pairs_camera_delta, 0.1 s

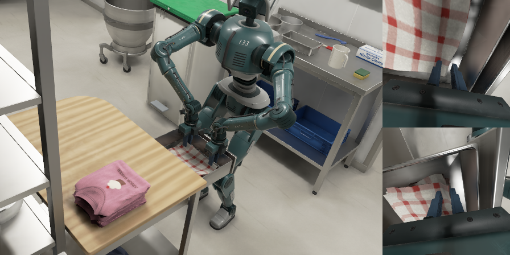R -20 76 1927, -14 81 57, 72 -32 62, 19. L 103 160 1840, -14 80 59, 71 -33 62, 22. Base. Camera 1892, 14 -80 -58

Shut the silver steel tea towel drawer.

R: position x=+2 y=-12 z=-9 rotation rx=+0.0 ry=+0.1 rz=+0.0 | L: position x=+2 y=-12 z=-9 rotation rx=+0.0 ry=+0.1 rz=+0.0 | base forward=+0 left=+0 turn_left=+0.0
